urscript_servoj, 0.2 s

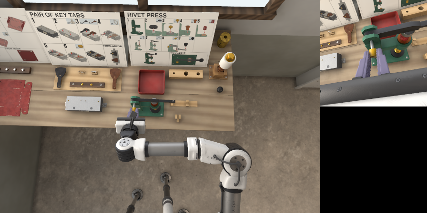R joints -53 106 -91 102 -120 88 94, 186 627 203, 33 63 -70, 88 -47 -1, 14. Torso joints 599. Camera 230 450 1066, 8 16 -98, 89 -45 -1
servoj([-0.9247, 1.8451, -1.5890, 1.7734, -2.0959, 1.5382, 1.6486])
rq_move(222)
set_torso([0.599])

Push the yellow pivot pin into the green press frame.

servoj([-0.9230, 1.8426, -1.5923, 1.7562, -2.1023, 1.5254, 1.6346])
rq_move(255)
